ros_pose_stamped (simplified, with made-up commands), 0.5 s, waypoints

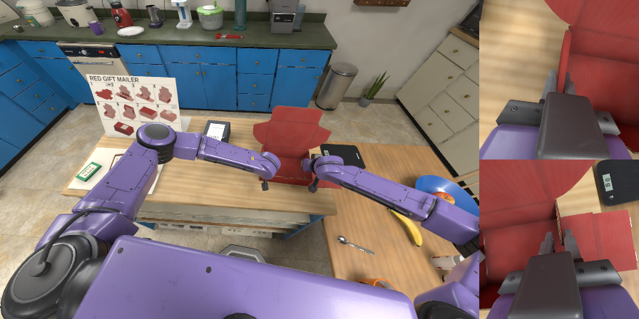R 556 -221 44, 60 4 -80, 7 -100 0, 24. L 535 -15 29, 58 5 -82, 4 -100 -4, 14. Base. Head 10 56. Camera 120 13 655, 55 10 -83, 17 -98 0
right_pose: {position: {x: 0.5565, y: -0.2207, z: 0.0443}, orientation: {x: -0.948, y: -0.032, z: -0.318, w: 0.009}}
right_gripper: {position: 0.0237}
left_pose: {position: {x: 0.5351, y: -0.0154, z: 0.0293}, orientation: {x: -0.953, y: -0.011, z: -0.303, w: 0.025}}
left_gripper: {position: 0.0142}
base: {forward: 0.0000, left: 0.0000, turn_left: 0.000}
head: {pan: 0.175, tilt: 0.976}

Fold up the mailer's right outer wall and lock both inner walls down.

right_pose: {position: {x: 0.5345, y: -0.2899, z: 0.1030}, orientation: {x: -0.986, y: -0.035, z: -0.132, w: 0.096}}
right_gripper: {position: 0.0077}
left_pose: {position: {x: 0.5365, y: -0.0143, z: 0.0267}, orientation: {x: -0.950, y: -0.012, z: -0.310, w: 0.037}}
left_gripper: {position: 0.0099}
base: {forward: 0.0001, left: 0.0000, turn_left: 0.000}
